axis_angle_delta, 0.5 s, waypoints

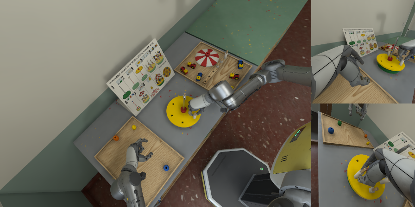R 505 -4 102, 1 5 -100, 70 71 4, 8, tips 16 33 134, 17 66 136, 7 48 68, -11 46 61. L 568 313 173, -15 -64 -75, -89 41 -18, 31, tips 13 -18 134, 17 -84 135, 7 -47 80, -11 -44 71. Base. Camera 340 355 1013, 38 -27 -89, -75 -65 -13

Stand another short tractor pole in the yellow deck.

right position: 1.6 -6.9 3.9; rotation: -0.03 -0.02 -1.00 4.7; gripper: 2.4; thumb: -0.2 -1.1 0.0; index: -0.1 1.2 0.0; middle: 0.0 -0.1 1.2; ring: 0.0 -0.2 1.0
left position: 0.0 0.0 0.0; gripper: 3.2; thumb: 0.0 0.0 0.0; index: 0.0 0.0 0.1; middle: 0.0 0.0 0.0; ring: 0.0 0.0 0.0
base: 0.0 0.0 0.0
